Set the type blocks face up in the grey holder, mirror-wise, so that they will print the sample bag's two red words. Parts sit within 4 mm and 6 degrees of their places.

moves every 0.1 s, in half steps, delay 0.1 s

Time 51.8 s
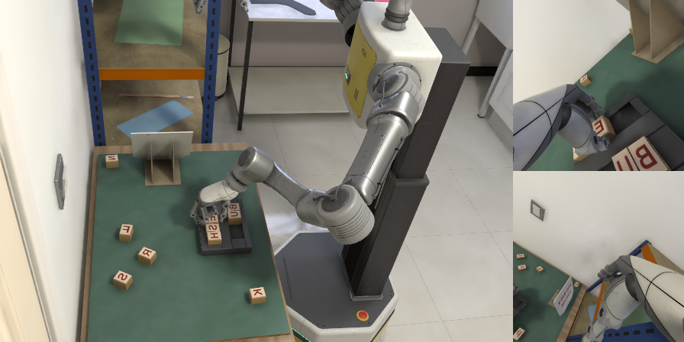C542 R497662590500600500401500488104t509490633i525612635m507613635r489613631e520636677 L501790521502600493599499516033t514475634i525426635m507426635r489453560e576712460

L503500501t500485497
Lt500485497
Lt500485497
Lt500489498i500504499m500507498
L503500501t500496500i500501500m500502500
Lt500501500i500499500m500499500
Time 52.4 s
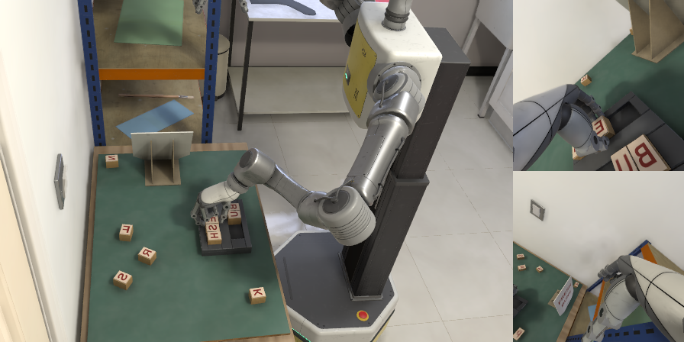C542 R497662590500600500401500488104t509490633i525612635m507613635r489613631e520636677 L501790521501600493599500516033t514475634i526426635m507426635r489453560e577713460

L503500501
Li500499500m500499500
Lt500501500i500499500m500499500
L503494501t500503500i500497500m500497500
L503486501t499506500i500493500m500492500r500501503
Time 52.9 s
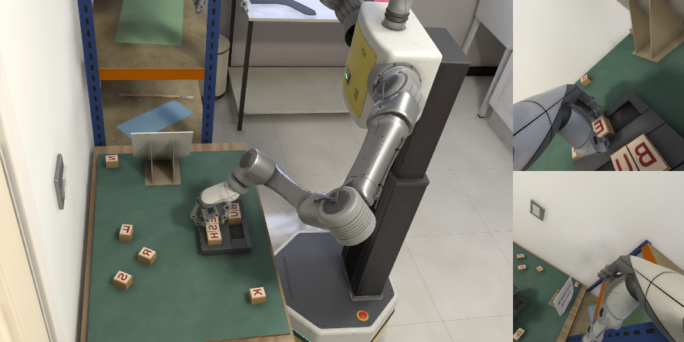C542 R497662590500600500401500488104t509490633i525612635m507613635r489613631e520636677 L501791521501600493599500516037t514477634i526424635m507424635r489453560e577713460

L501474502r500501505
L501462502t500502500r500501506
L498454501r500501506
L484462490498506501500r500501505
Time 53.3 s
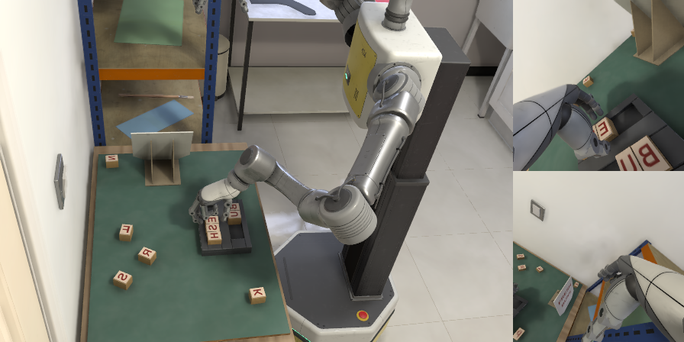C542 R497662590500600500401500488104t509490633i525612635m507613635r489613631e520636677 L501786521501600493599500516049t513483634i526417635m507417635r489454565e577711460

L467478477497514499500r500502504
L438492457496524499500e487468500
L414498439492532501500r500501502e482464502
L401504427490538501500
